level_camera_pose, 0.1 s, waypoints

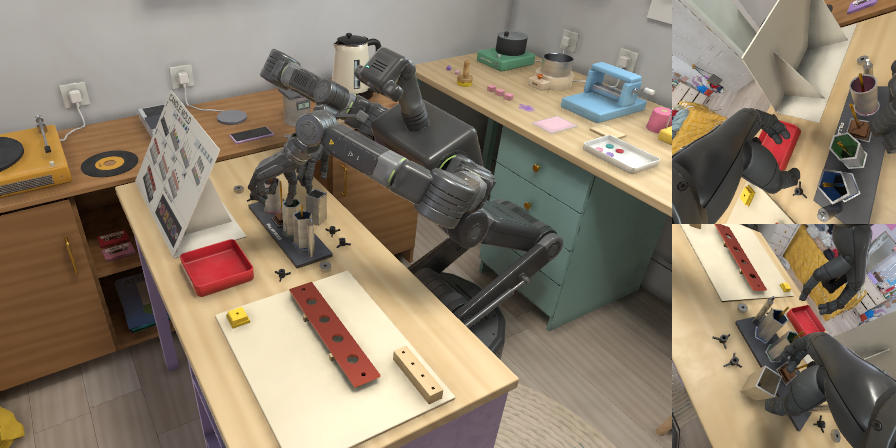R -52 754 1286, 0 100 0, -52 0 -86, 55, tips 15 8 126, 22 88 127, 5 67 119, -10 40 66, -22 39 59. L -140 711 1135, 0 100 0, 98 0 -19, 46, tips 15 -16 124, 24 -77 125, 6 -77 125, -10 -40 66, -22 -39 60. Base. Camera 878, 0 57 82, 100 0 0
R487688572500600500448500414055t500500500i500500500m500500500r500500500l500500500 L465678534500600500598500481046t500500500i500500500m500500500r500500500l500500500 B500500500

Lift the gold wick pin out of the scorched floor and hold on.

R487688572500600500448500414070t500481497i494517496m501476460l500500499 L465678533500600500598500481046t500499500i500499501m500499501r500500499l501500500
